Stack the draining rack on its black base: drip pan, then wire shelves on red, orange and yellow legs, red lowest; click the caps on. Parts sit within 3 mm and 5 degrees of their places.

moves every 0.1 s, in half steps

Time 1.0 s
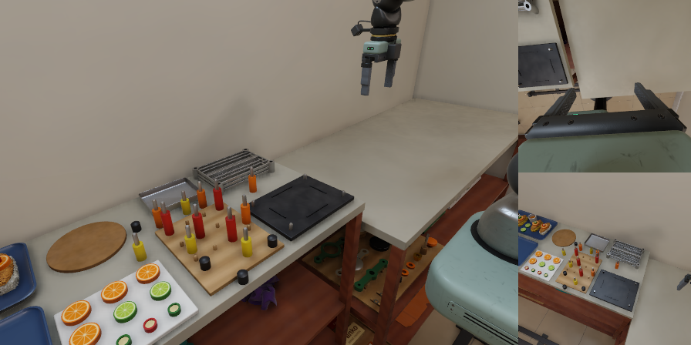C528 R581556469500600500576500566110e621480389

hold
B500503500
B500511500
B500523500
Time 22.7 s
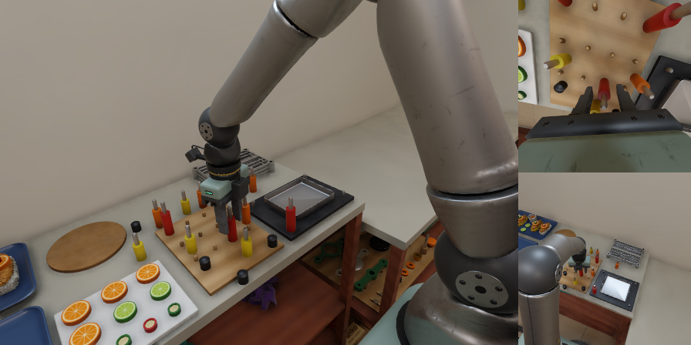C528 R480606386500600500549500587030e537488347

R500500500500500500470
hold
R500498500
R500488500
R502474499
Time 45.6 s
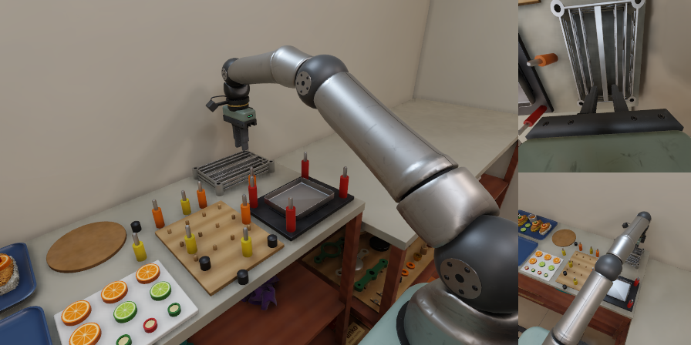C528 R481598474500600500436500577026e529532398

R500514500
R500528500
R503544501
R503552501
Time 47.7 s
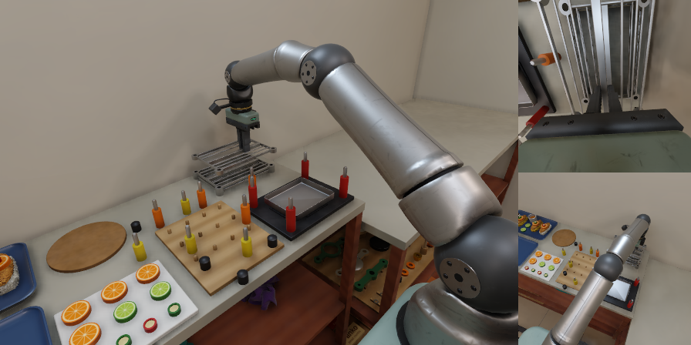C528 R485597471500600500436500577011e532525395

R561442438
R569458430498498501500
R573474426
R575484425
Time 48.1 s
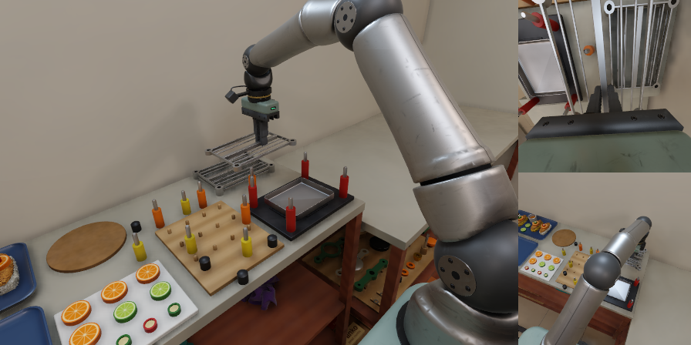C528 R500587456500600501435499576011e544504381

R575490425
R575494425
R576496422497498499500
R575498425
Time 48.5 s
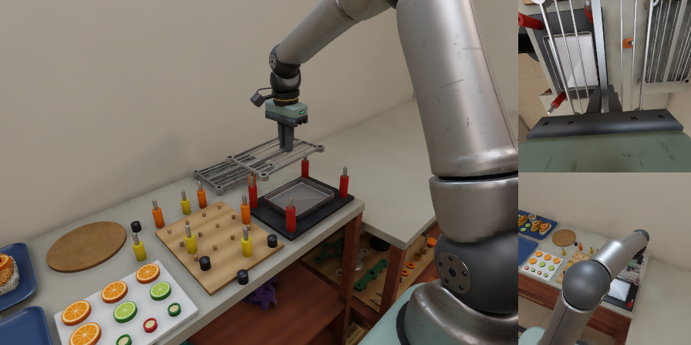C528 R517586439500600500435500576011e555491366

R565502436
R552506447500500500500
R531508468
R514506487
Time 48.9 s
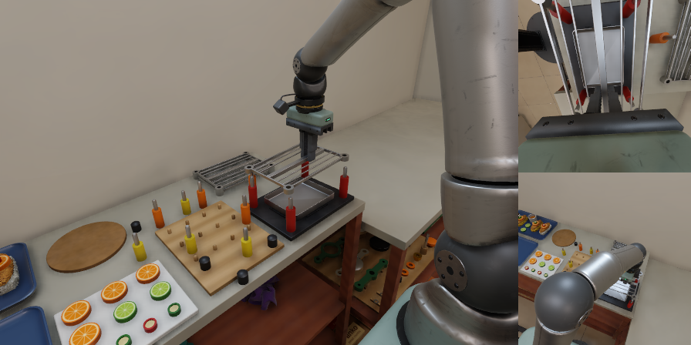C528 R528587427500600500434500575011e560485355

R504504498
hold
hold
hold
hold
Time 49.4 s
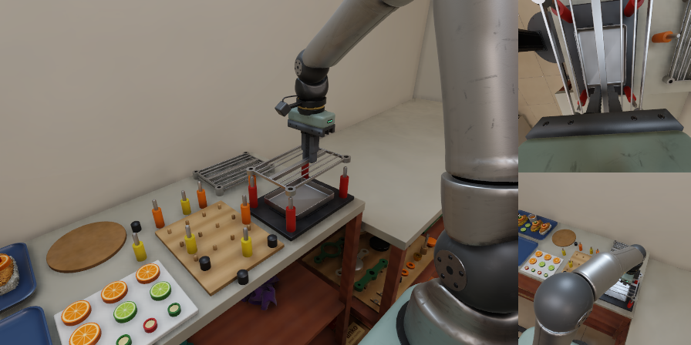C528 R529588427500600500434500575011e560485355

R500514500497500504500
R500528500496500506500
R501532502
R500528500
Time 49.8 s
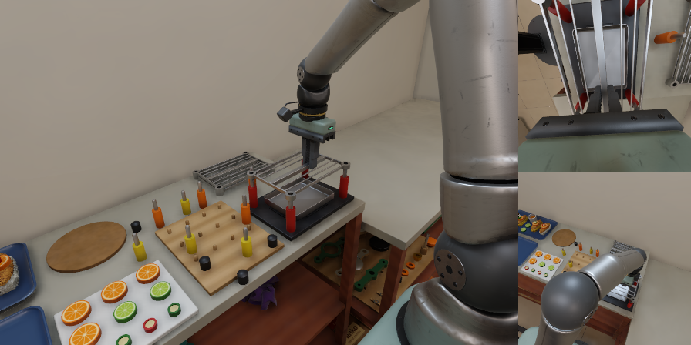C528 R529593427497600498434500575011e560486358

R500528500
R500526500
R500518500
R500510500
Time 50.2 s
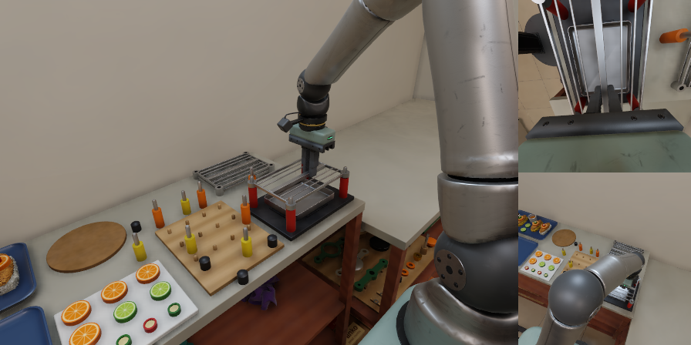C528 R529599427498600498434500575011e560487360

hold
hold
R500502500500500500514
R500498500
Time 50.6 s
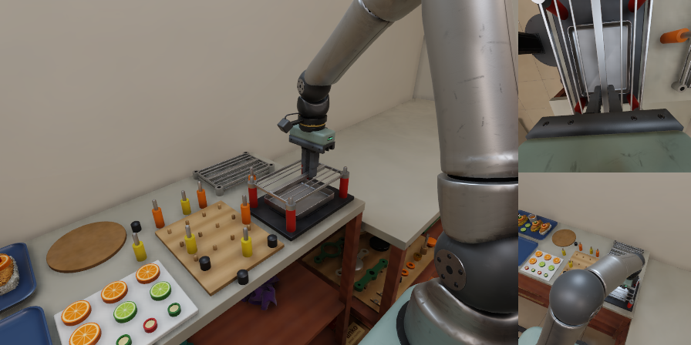C528 R529599427497600498434500575025e560488361

R500484500
R496470500
R471466498
R441466497500504500500
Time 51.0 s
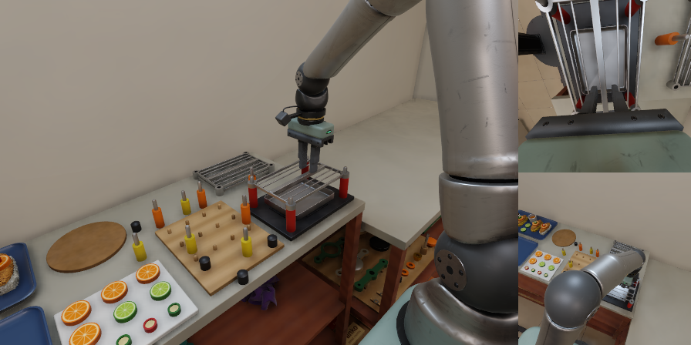C528 R526594427497600498435500576025e559487359

R415472494501512497500
R399478492501518497500
R391484494500522500500
R391488494500526500519
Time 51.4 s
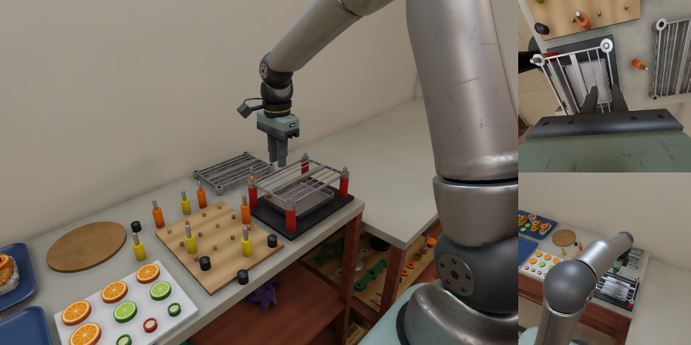C528 R505588426498600499445500583025e552488360

R389490495502528499500
R388492493502526499500
R390494492500526500500
R393498493500526500500
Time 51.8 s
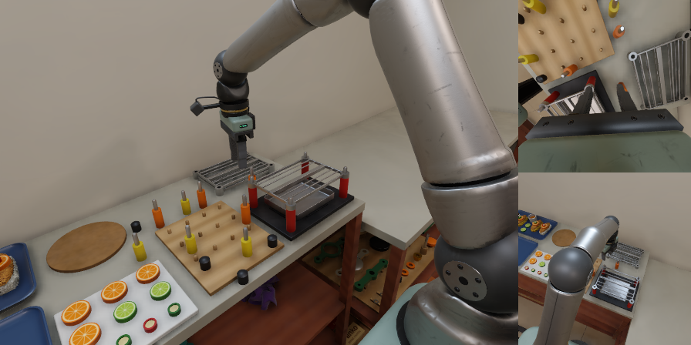C528 R480586424499600500463500593044e540494364

R394508495500524500500
R396520496500522500500
R416536495500516500500
R442546494500510500500
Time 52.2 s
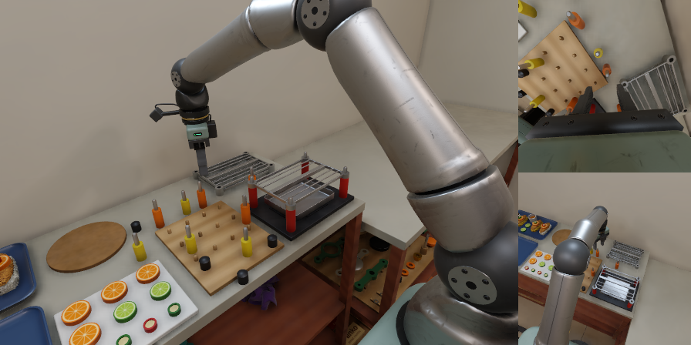C528 R459591423500600500478500598044e525504369

R471536498
R489520501
R500508500
hold
